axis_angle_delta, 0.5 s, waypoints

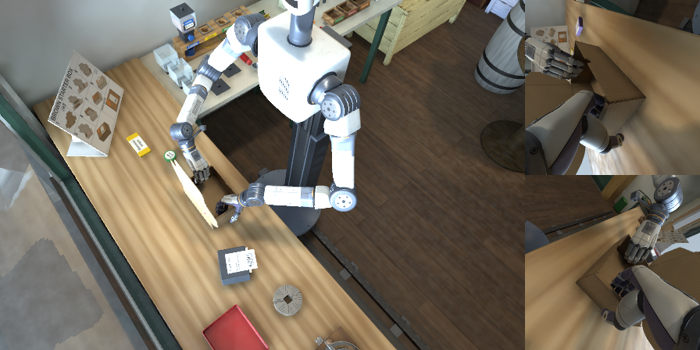R 440 -132 863, 21 2 -98, -12 99 0, 37, tips 15 21 124, 21 73 125, 4 73 125, -13 73 121, -27 75 109. L 455 99 840, 55 16 -82, 0 98 19, 36, tips 15 -21 124, 21 -72 125, 4 -73 126, -13 -73 121, -28 -75 109. Base. Camera 759 661 2244, -33 -39 -86, -77 63 2

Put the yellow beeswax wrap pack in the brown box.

right position: -0.2 -2.4 5.2; rotation: 0.06 0.03 -1.00 22.9; gripper: 3.8; thumb: 0.0 0.0 0.0; index: 0.0 0.0 0.0; middle: 0.0 0.1 -0.1; ring: 0.0 0.0 0.0; little: 0.0 0.0 0.0
left position: -1.0 0.5 6.4; rotation: -0.52 0.78 0.33 20.9; gripper: 3.7; thumb: 0.0 0.0 0.0; index: 0.0 -0.1 0.0; middle: 0.0 0.0 -0.1; ring: 0.0 0.0 0.0; little: 0.0 0.1 0.0
base: 0.0 0.0 0.0
